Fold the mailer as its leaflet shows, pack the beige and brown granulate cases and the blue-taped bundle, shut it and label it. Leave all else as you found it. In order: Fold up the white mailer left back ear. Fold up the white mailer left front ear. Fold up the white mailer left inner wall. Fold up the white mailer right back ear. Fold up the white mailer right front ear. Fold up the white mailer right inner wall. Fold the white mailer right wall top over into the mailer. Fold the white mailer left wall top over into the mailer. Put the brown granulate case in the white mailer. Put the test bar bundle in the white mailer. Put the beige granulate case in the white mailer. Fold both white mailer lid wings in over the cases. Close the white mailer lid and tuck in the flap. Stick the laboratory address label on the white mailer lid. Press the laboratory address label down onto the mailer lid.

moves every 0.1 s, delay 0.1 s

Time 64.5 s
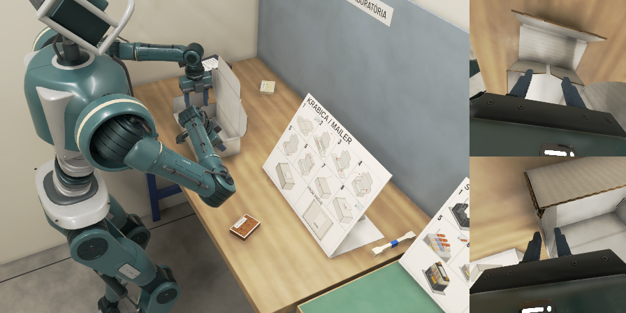C541 R493771582544582536453486587027e492730490 L470766633500600500592500539058e395712641

R505519496492507494500
R505523498496503497500
R504523498e498502500 L499506499
R503519499
R503517499
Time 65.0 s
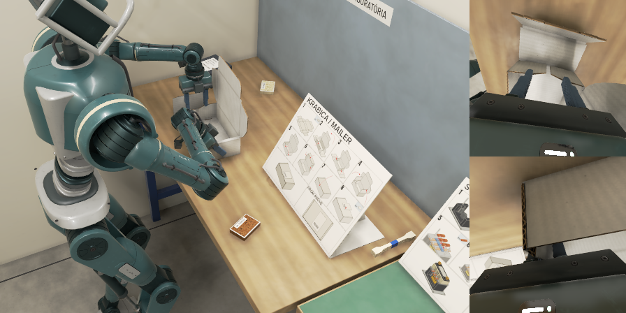C541 R494777581556579524461499592016e488731497 L470766633500600500592500539058e395712641

R503517499
R503517499
hold
R504516499
hold
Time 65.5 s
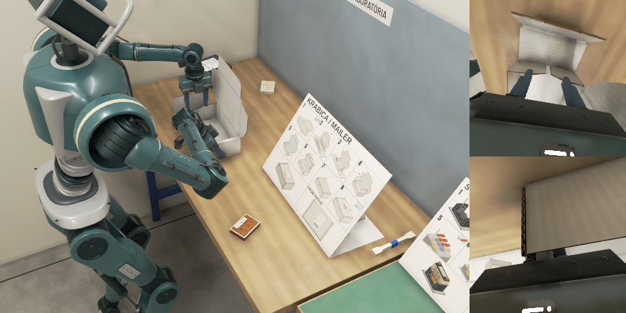C541 R494778581554581522462500592016e488731498 L470766633500600500592500539058e395712641

hold
hold
R504514499501499498492
R504514499501499497492
R504514499500499497492
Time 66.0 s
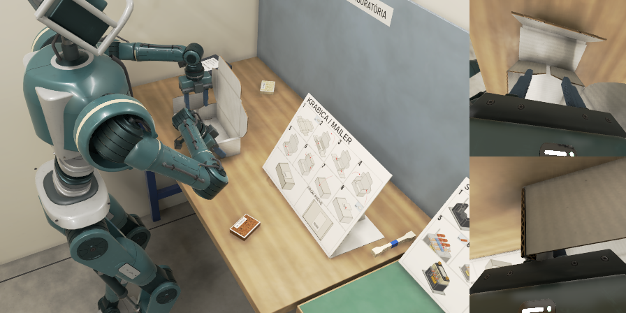C541 R494778581554581523462499593016e488731498 L470766633500600500592500539058e395712641

R504514500500499497493
R504514500500498497493
R503514501501498498494
R503514501501498497494
R503514501500498497495
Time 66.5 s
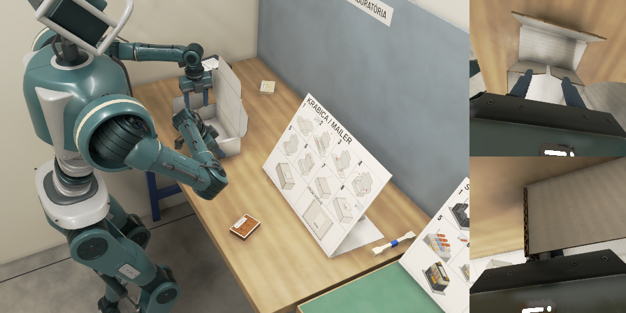C541 R494778581554581522463500593010e488732497 L470766633500600500592500538058e395712641

R503514502500498497495
R503514502501499498495
hold
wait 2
R503515502501499498510 L498496499501498498540
R503515502501499498506 L496486497501494495540
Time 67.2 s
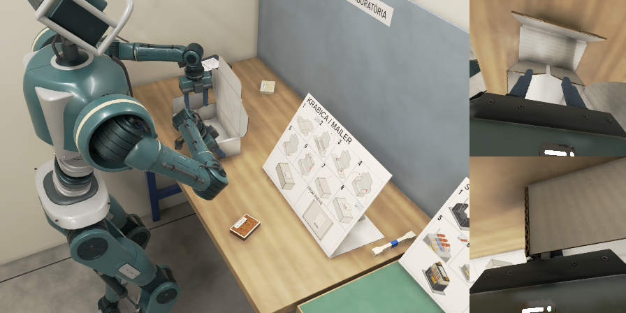C541 R494778581554581522462500593009e488732497 L469766633501600500592499539059e395712641

R503515501 L497481496499480493540
L498482495495467492535
L497489499493460493500
L496496504492459494500
L497500509491459496500
